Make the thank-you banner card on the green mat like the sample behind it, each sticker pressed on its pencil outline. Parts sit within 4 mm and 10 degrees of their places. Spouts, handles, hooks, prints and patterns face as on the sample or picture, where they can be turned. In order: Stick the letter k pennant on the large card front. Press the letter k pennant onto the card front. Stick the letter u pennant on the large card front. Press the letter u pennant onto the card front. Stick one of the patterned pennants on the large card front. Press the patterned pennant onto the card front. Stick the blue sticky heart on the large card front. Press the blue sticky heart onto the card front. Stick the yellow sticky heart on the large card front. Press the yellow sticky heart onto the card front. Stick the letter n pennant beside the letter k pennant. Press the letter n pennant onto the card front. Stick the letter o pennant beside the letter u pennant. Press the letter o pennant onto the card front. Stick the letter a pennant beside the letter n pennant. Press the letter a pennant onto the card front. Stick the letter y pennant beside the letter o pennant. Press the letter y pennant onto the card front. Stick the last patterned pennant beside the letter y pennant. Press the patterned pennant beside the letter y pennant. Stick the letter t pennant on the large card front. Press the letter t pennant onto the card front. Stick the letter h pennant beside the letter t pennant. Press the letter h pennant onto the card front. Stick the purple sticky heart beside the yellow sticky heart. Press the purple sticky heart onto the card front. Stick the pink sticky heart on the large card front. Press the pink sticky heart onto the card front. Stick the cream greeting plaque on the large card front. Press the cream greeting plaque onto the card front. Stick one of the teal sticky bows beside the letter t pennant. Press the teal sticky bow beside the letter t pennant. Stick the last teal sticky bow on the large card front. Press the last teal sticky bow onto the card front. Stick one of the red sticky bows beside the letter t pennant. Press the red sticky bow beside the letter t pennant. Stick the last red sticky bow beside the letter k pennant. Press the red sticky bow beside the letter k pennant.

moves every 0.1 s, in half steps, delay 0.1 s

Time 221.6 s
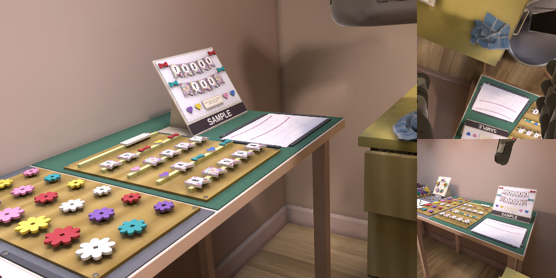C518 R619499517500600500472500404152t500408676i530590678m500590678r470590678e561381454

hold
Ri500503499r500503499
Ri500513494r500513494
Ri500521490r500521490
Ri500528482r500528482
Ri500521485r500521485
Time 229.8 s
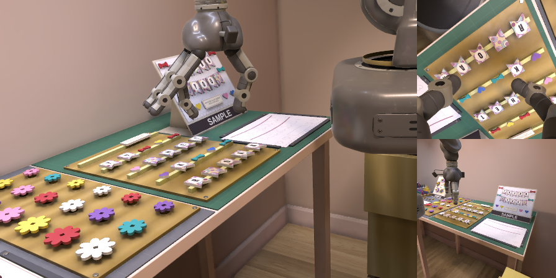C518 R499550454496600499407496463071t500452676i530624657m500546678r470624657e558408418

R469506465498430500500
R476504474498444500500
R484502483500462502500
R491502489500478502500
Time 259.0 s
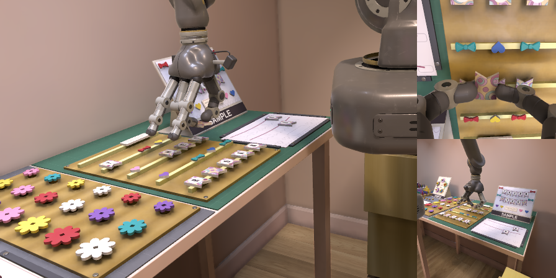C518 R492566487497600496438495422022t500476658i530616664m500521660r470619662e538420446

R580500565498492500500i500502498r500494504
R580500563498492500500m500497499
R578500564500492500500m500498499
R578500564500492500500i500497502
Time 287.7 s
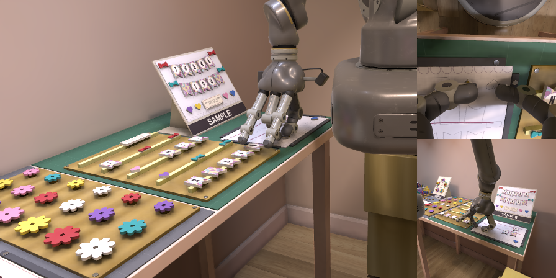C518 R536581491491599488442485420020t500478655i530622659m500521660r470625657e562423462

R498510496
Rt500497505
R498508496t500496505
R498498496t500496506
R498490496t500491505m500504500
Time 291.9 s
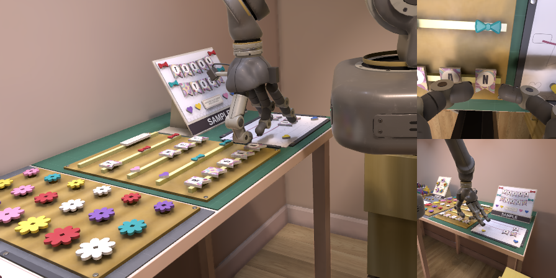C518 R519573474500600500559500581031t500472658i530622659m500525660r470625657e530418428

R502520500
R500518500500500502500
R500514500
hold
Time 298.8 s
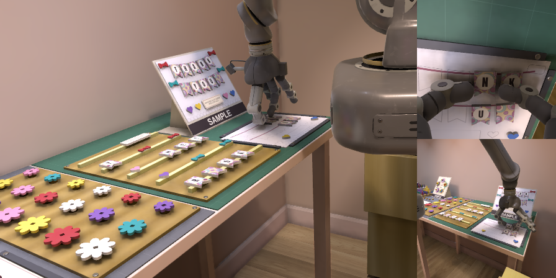C518 R534579533505599509552490585030t500472658i530622660m500525660r470624657e524437461

R518500527
R516508521
R509512511
R502512504
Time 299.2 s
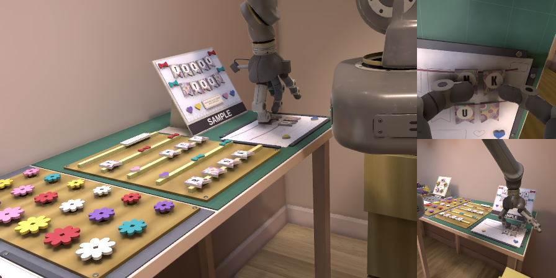C518 R537579538507599511552487585030t500472658i530622660m500525660r470624657e525438463

R498512500
R498514500
hold
hold
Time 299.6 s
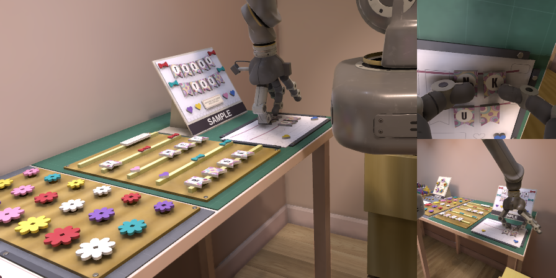C518 R537580538506599511551488585029t500473656i530622660m500525660r470624657e525439465

Rt500498503
Rt500498504
R500508502
R500500502t500497505
R500486500
R495466492
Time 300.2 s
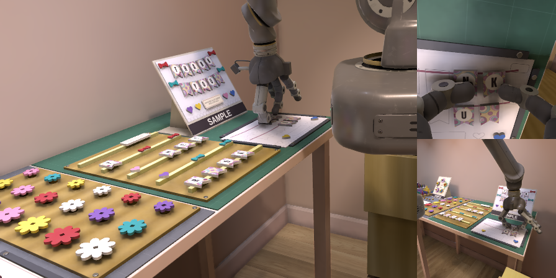C518 R537580538506599511551488585029t500473658i530622660m500525660r470624657e525439465

R490450477t500500501
R482448449t500501498
R471456424500502500500t500502498
R464468411498502500500
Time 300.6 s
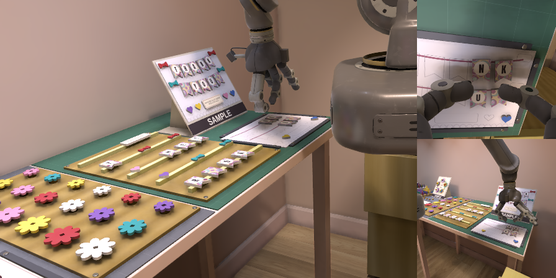C518 R534570530506599512552487585030t500472659i530622660m500525660r470624657e525432456

R462482405496502500500t500501499
R461492403496502500500
R461496403494502503500
R461500403494502503500
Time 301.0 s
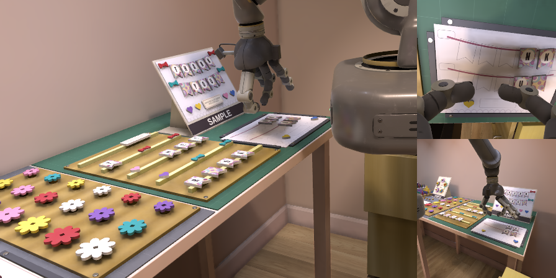C518 R526566509505599510553489584029t500473658i530622660m500525660r470624657e526423439

R462500405494504503500
R459500403494504503500
R461500403494502503500
R463502403494502503500
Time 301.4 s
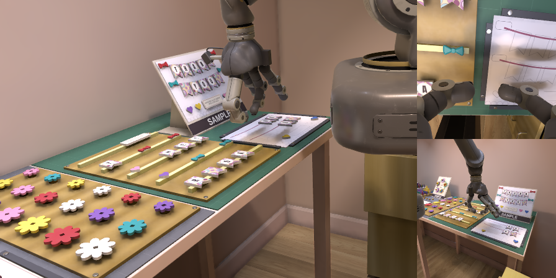C518 R517566487503600507556493583029t500473658i530622660m500525660r470624657e528418427

R461504403492504505500
R461508403
R462510407494502503500
R467518417
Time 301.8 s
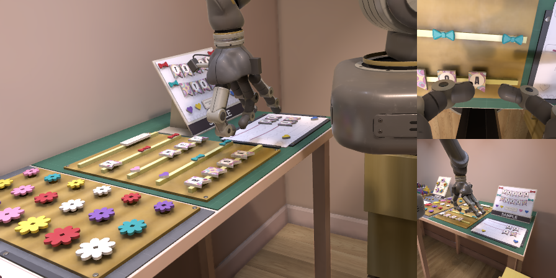C518 R509567466501600503558497582029t500473658i530622660m500525660r470624657e531415416

R474526434496502502500
R484526459
R494522480496502502500
R497512494
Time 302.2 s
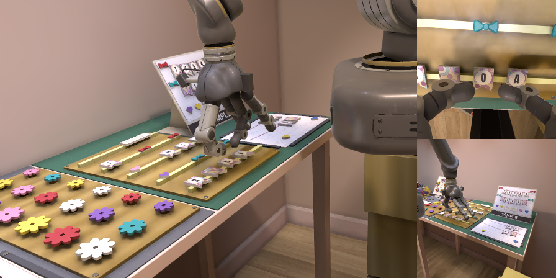C518 R504572453501600501559499581029t500473658i530622660m500525660r470624657e529416412

hold
hold
hold
R500508500
R500518500
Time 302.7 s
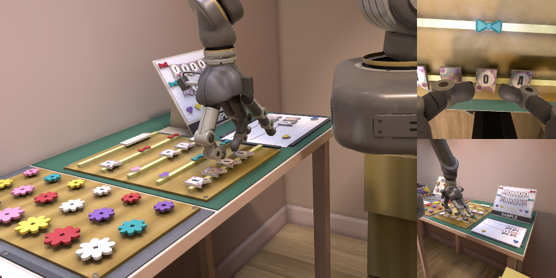C518 R504573453500600500559500581029t500473658i530622660m500525660r470624657e528417413

R500522500
R500518500
R500512500
R500506502
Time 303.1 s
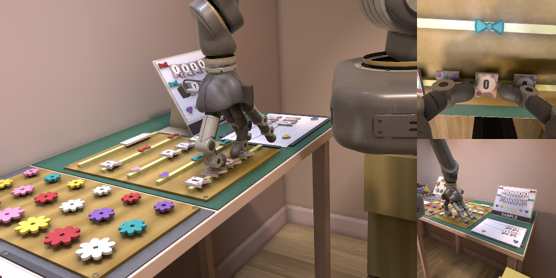C518 R504577453500600500559500581029t500473658i530622660m500525660r470624657e524419416

R500502500
R500502500
hold
Rt500503500i500503497m500496500
Rt500501500i500502498m500497499r500499501
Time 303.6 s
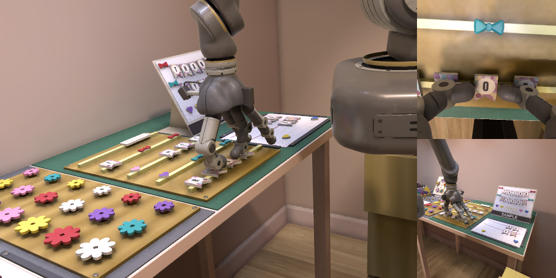C518 R504578453500600500559500581029t500473658i530622660m500525660r470624657e523419416

Rt500503499i500499501m500495498r500496504
Rt500503499i500495504m500494498r500493506
Rt500503499i500492506m500495498r500492506
Rt500503499i500491507r500492506
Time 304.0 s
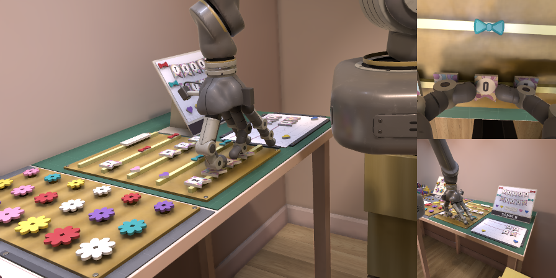C518 R504578453500600500559500581023t500475657i530618663m500521659r470620661e523419417

Rt500504499i500492506r500492506
R500500500502506500500i500492505m500495499r500492505
R500500500502512498500i500496503m500495498r500492505
R500500500504512498500i500498501r500492505
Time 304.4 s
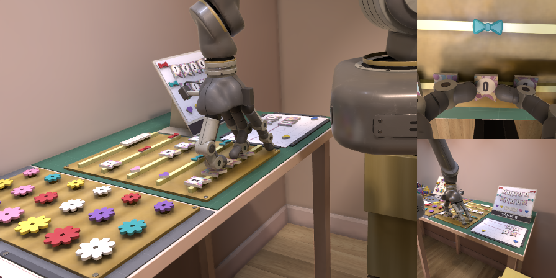C518 R504578453500600501562500579023t500475658i530608670m500521660r470610668e523419416

R500498500506510497500i500496502r500492505
R500498498504506498500t500504498i500499500m500495498r500492505
Rt500503499i500503498m500496499r500491504
Ri500508495r500495502
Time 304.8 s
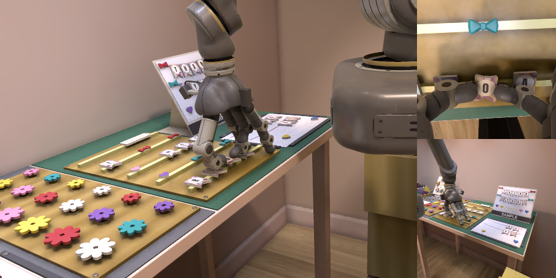C518 R504578453502600503566497575020t500477657i530601675m500519659r470601673e522420412

R500500502i500509494m500497499r500499500
Rt500501499i500509494m500498499r500506497
R500494500i500510493m500499500r500510495
R502486500i500511492r500512494
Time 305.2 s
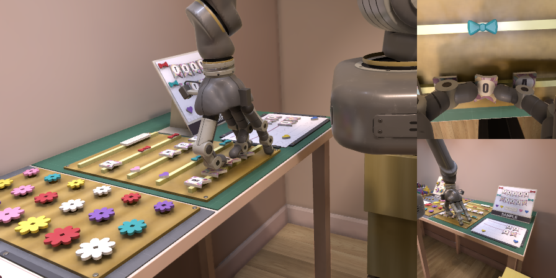C518 R503578453502600503566496575020t500477658i530607671m500520659r470600673e522420412

R505472508t500501500i500509493m500499500r500511493
R510462519i500508494m500499500r500510494
R524462542i500507494r500508494
R536466565500500498500t500501500i500507494r500507495
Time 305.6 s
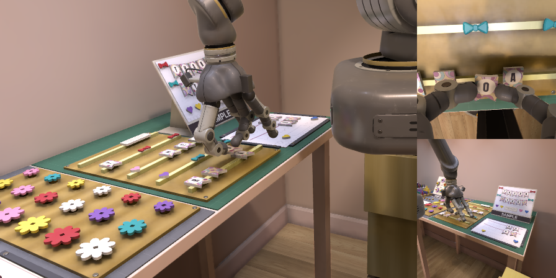C518 R505571456501600503566497575021t500476658i530615665m500521660r470614666e527417410

R543476579500498498500i500506495m500499499
R547484584502498498500r500504497
R550492588502498498500
R550498588502496498500i500504497r500503498
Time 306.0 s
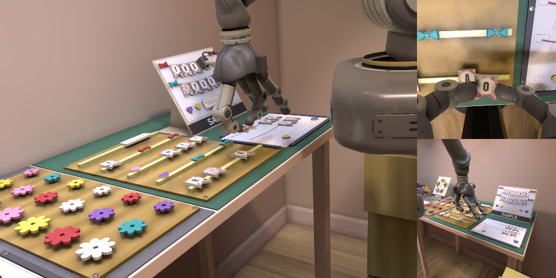C518 R515566474502600504565496576022t500476658i530620661m500521660r470619662e531415417

R548500588504496498500
R548500588504496498500i500501499
R550502586504494498500t500501499
R550508586504494498500i500498501m500498499
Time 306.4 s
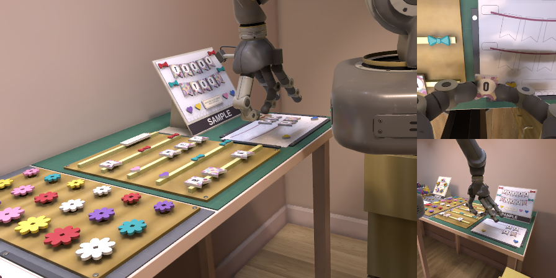C518 R526566493503600505562494578022t500476658i530622659m500521660r470622660e530418429

R547516584504496498500i500498502
R545522582504496498500i500496503r500499501
R538534567t500502499i500496504m500497498r500498501
R528542548504498498500i500497502r500498502
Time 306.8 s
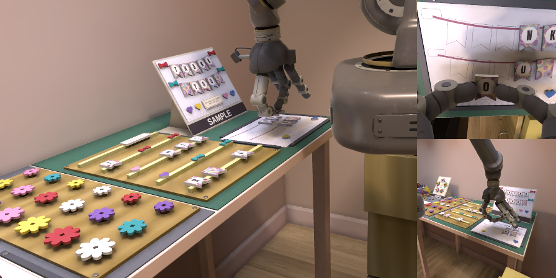C518 R536570512505600507559492580022t500476658i530620661m500521660r470621660e529423443

R514536527i500496503r500498502
R505524510i500498502m500497499r500495504
R502512500i500495503r500497502
hold
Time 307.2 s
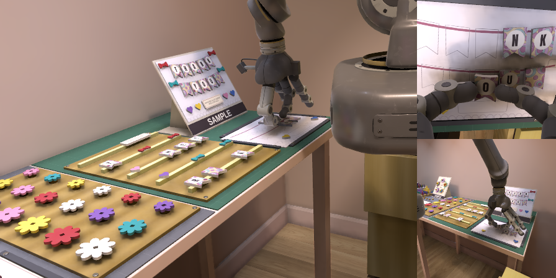C518 R539577517506600508559490581021t500476658i530616664m500520660r470616664e527429453

Ri500498501r500502498
R498500500i500498502
hold
R500506500
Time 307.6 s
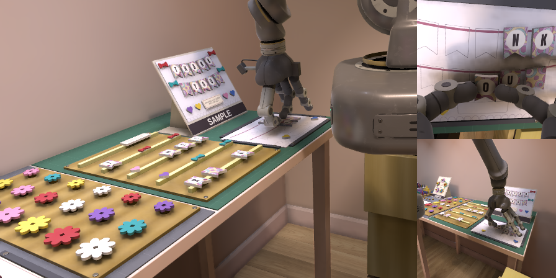C518 R539578517506600508559490580021t500476658i530613667m500520660r470611668e527429453

R500512498i500500499
R500514500i500502498
R500512500i500502498r500506495
R500508500i500501500
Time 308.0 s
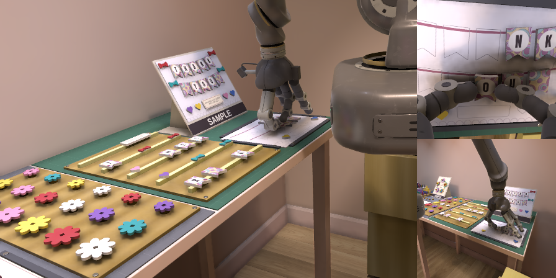C518 R539580517506600508559490580021t500476658i530612667m500520660r470611668e527430455

R500504500
R500502500
Ri500499500m500498499r500505496
Rt500501500i500500499m500499500r500502499
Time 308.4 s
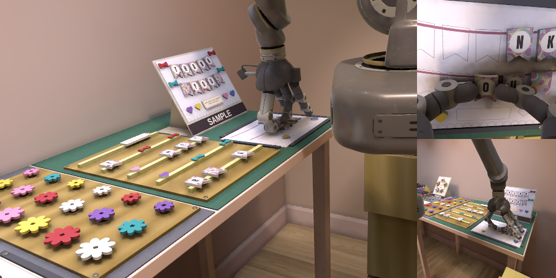C518 R539581517506600508559490580021t500476658i530612667m500520660r470611668e526431456

Rt500499500i500501499m500501500r500501500
Rt500497500m500502500
Rt500496500m500504500
Ri500502499r500502498
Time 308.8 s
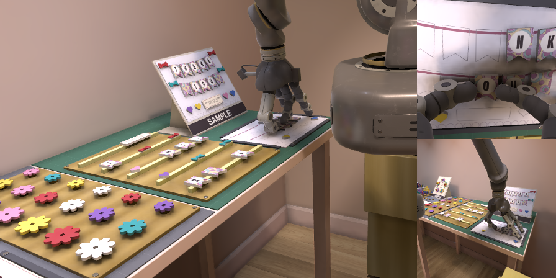C518 R539581517506600508559490580024t500475658i530613666m500522660r470611668e526431456

Ri500506495m500503500r500508494
Ri500508493r500506495
Ri500508493
Ri500507495r500509492
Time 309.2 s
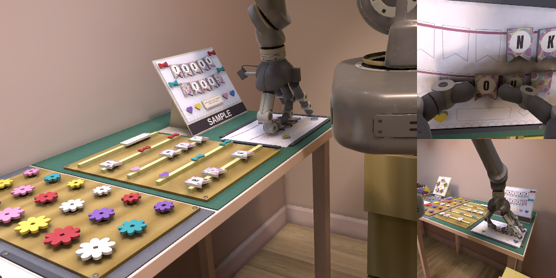C518 R539581517506600508559490580029t500473658i530619662m500525660r470615665e526431456

Rr500509493
Ri500502498
hold
Rr500501499
R500492500
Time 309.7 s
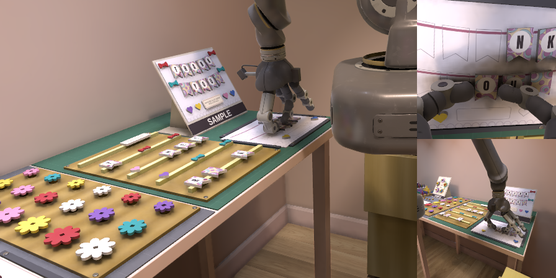C518 R539581517506600508559490580030t500472658i530624657m500525660r470624657e526431456

R502484502i500501500
R509486511504498498500
R518492523506498495500
R520500524
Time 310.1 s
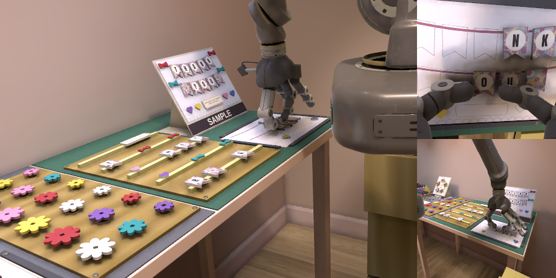C518 R540579518506599509558489581030t500472658i530625656m500525660r470624657e527430454

R516506521
R509510511
R502514504
R500512500
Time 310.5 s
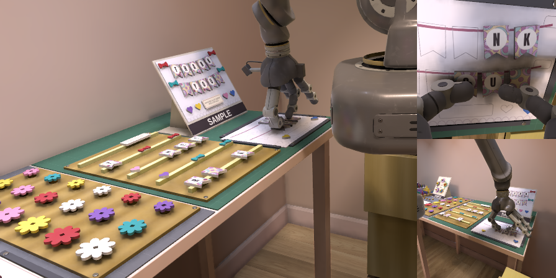C518 R544580522507599510558487581030t500472658i530625657m500525660r470624657e527432457

R502514500
hold
R502512502t500498503
hold
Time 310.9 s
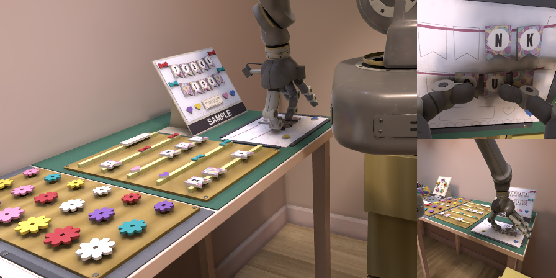C518 R543581522507599510558488581029t500473655i530625657m500525660r470624657e528432458

Rt500498504
R502508502t500498505
R502500502t500497505
R500488500t500498504m500499500
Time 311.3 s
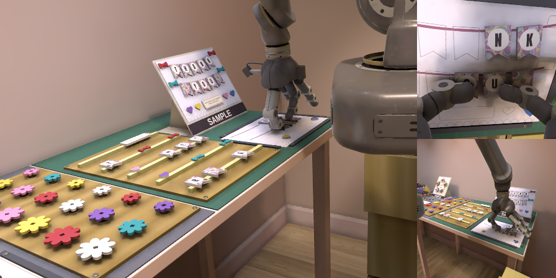C518 R543580522507599510558488581029t500473657i530625657m500525660r470624657e528432458

R495468490t500499502m500499500
R488450479t500501500m500499500
R474448454t500501498m500501500
R462456431500500500500m500501500
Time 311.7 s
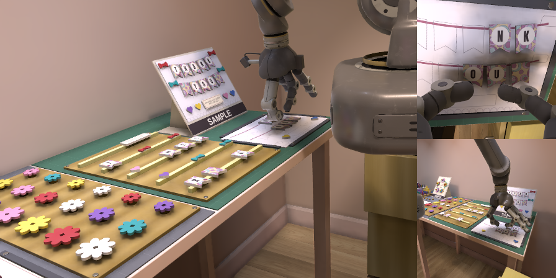C518 R542572519507599511558487581030t500472659i530625657m500524660r470624657e528428452

R455470418496500502500t500501499
R450482412494500503500
R450492412494500503500
R450496410494500503500
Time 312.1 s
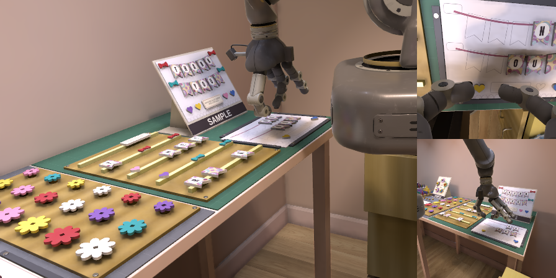C518 R531566500505599509558490581030t500473658i530625657m500525660r470624657e529420435

R450500410492502505500
R450504412492500505500
R450508412492500505500
R450512414494500505500
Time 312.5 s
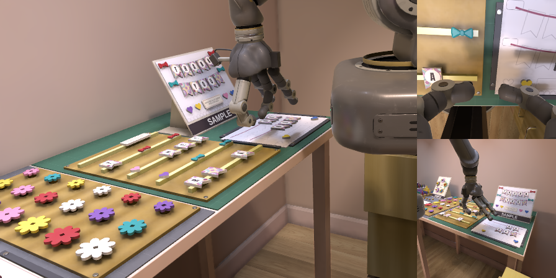C518 R520567480503600505558495581029t500473658i530625657m500525660r470624657e531416424

R457518423494500503500
R467524439494500503500
R479526464
R492522483496500502500
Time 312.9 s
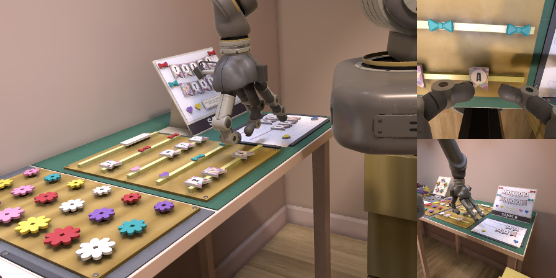C518 R512571465501600502559498581029t500473658i530625657m500525660r470624657e530416418

R497512494
hold
hold
hold
R502508500
